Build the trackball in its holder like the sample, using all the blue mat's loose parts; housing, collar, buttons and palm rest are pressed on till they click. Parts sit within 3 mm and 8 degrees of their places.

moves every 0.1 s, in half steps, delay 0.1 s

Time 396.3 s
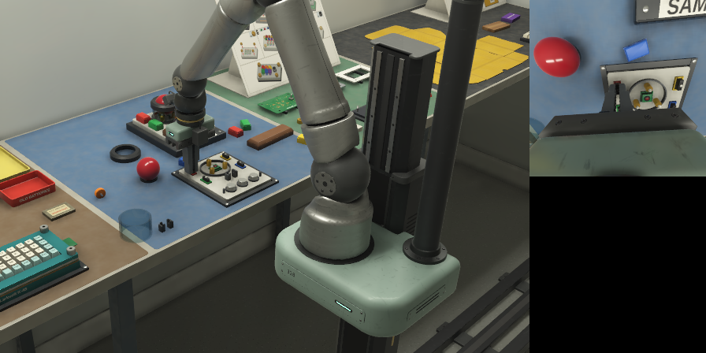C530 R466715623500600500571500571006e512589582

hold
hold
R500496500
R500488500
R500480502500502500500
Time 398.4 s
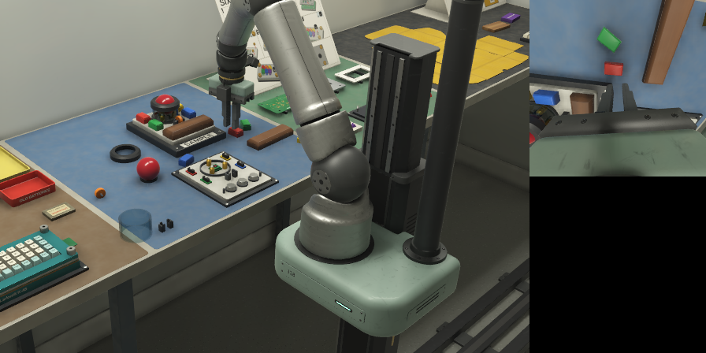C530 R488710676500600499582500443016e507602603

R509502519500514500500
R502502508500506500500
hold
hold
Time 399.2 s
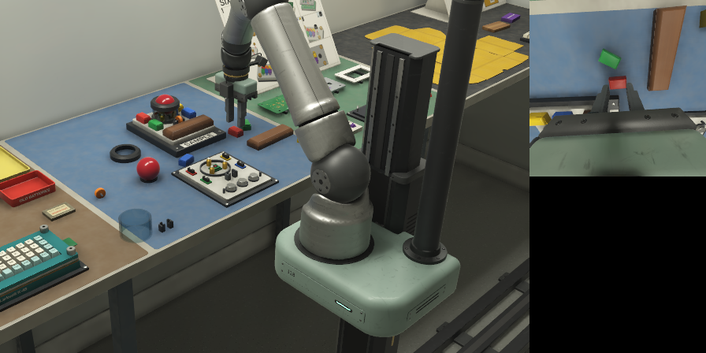C530 R491711681500600500573500432045e506604606

hold
R500502500
R500510500
R502520500
R502526500
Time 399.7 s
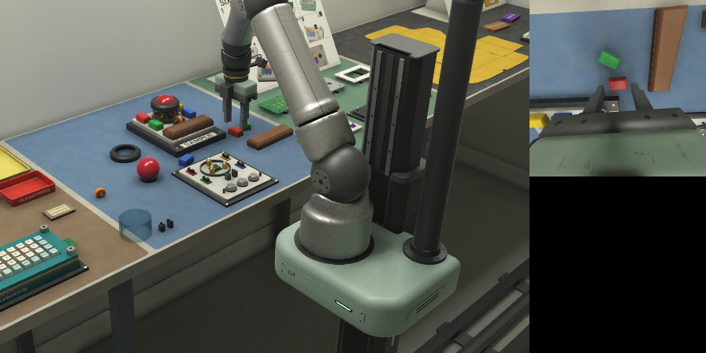C530 R491712681500600500573500432049e506605606

R500526500
R500520500
R500510500
R500504500
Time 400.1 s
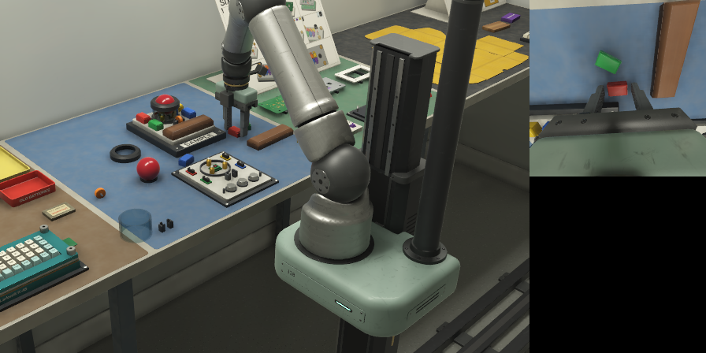C530 R491717681500600499573500432049e505607608

hold
hold
hold
R500500500500500500460
R500500500500500500460
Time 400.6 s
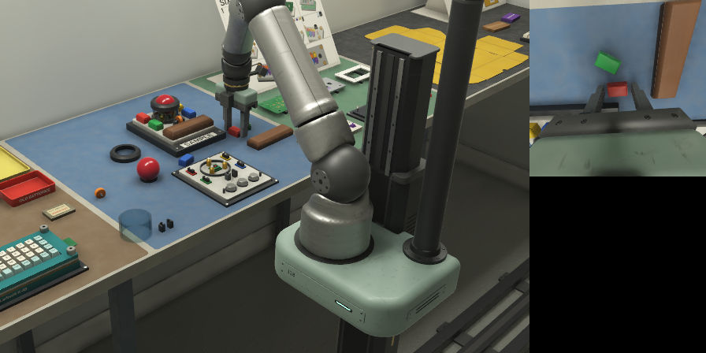C530 R491718681500600500573500432049e505607608

R500500500500500500465
hold
R500496500
R500488500
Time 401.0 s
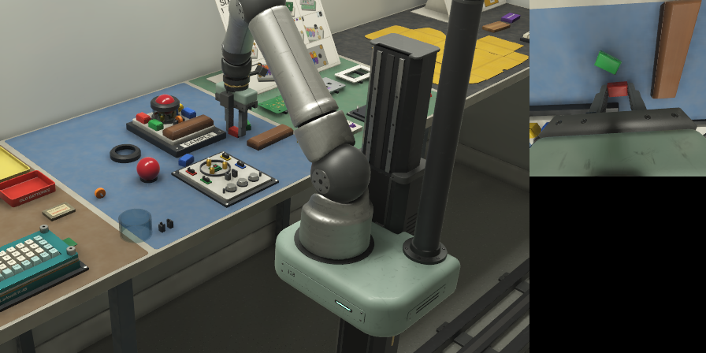C530 R491717681500600499573500432035e505607608

R500478500
R500468498
R497462495
R492462485
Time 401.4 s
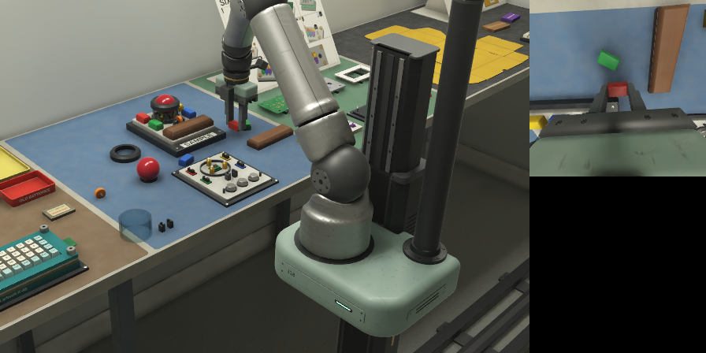C530 R491712681500600500573500432035e506605606

R487470470e511474471
R480482451
R471490431500502500500
R463496414
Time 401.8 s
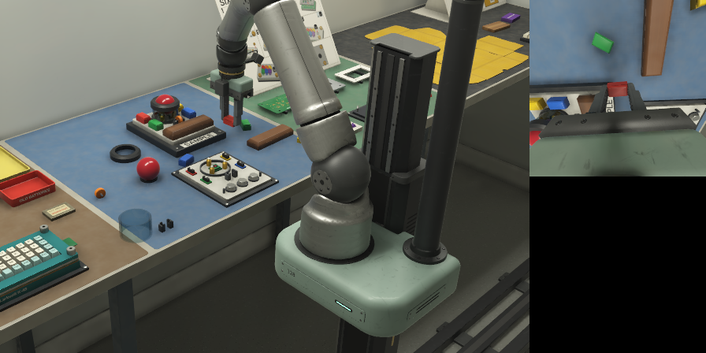C530 R487706672500600500573500432035e507600600

R460498403500502500500
R457500399
R458500401498502500500
R458500401
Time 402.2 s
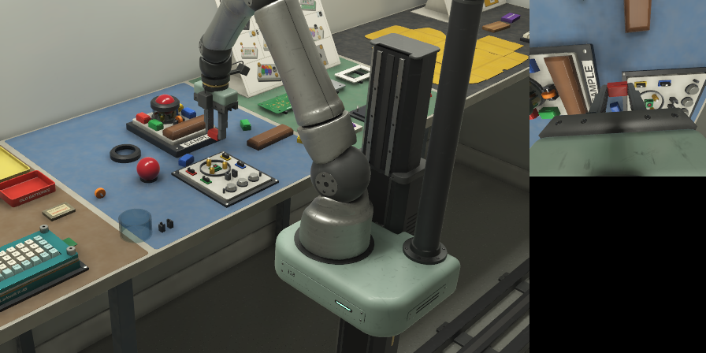C530 R478706651500600500572500431035e508593587

R460500403500502500500
R461502408
R467506424498502500500
R476512444
